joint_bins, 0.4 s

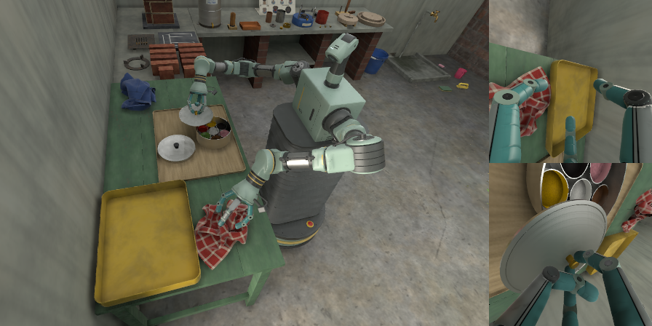R joints 54 53 -38 87 -114 96 106, 568 -291 144, 25 59 -77, 30 71 64, 24, tips 0 28 103, 14 7 147, -15 7 147. L joints -38 133 24 113 76 -62 -48, 583 419 256, 64 34 -69, 48 53 70, 80, tips 0 48 147, 42 -24 147, -42 -24 147. Torso joints 302. Base. Camera 717 820 1038, -25 -60 -76, -95 28 9

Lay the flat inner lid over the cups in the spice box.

111 133 128 171 136 126 130 16 128 128 128 128 128 128 128 128 128 128 128 128 128 128 128 128 145 128 128 128 128 128 128 128 128 128 128 128 128 128
